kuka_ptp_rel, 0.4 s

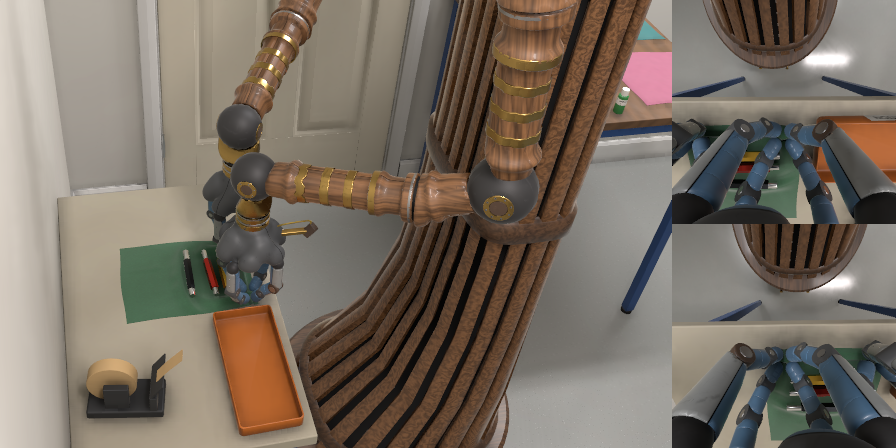R joints 71 27 -132 94 20 -76 14, 383 -70 18, 0 0 -100, 70 71 0, 13, tips 0 -16 179, 17 1 179, 1 17 179, -16 0 179. L joints -34 -13 3 94 1 -81 -14, 381 70 18, 0 -1 -100, -71 70 0, 13, tips 0 15 178, 18 -1 179, 1 -18 179, -16 0 178. Torso joints 633. Base. Camera 613 1172 1213, -25 -70 -67, -96 25 10

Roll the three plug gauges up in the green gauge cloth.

R: PTP_REL {A1 -0.04, A2 0.00, A3 0.07, A4 0.11, A5 0.00, A6 -0.12, A7 0.01}
R: GRIP(0.0)
R: SET_thumb({thumb_x 0.0, thumb_y 8.6, thumb_z -3.5})
R: SET_index({index_x -11.0, index_y -0.2, index_z -5.6})
R: SET_middle({middle_x -0.2, middle_y -10.9, middle_z -5.5})
R: SET_ring({ring_x 10.3, ring_y 0.1, ring_z -5.8})
L: PTP_REL {A1 0.01, A2 0.02, A3 0.02, A4 0.09, A5 0.00, A6 -0.10, A7 -0.03}
L: GRIP(4.4)
L: SET_thumb({thumb_x 0.0, thumb_y -1.0, thumb_z 0.0})
L: SET_index({index_x -2.9, index_y -0.3, index_z 0.2})
L: SET_middle({middle_x -0.2, middle_y 4.4, middle_z 0.4})
L: SET_ring({ring_x 3.8, ring_y 0.0, ring_z -0.8})
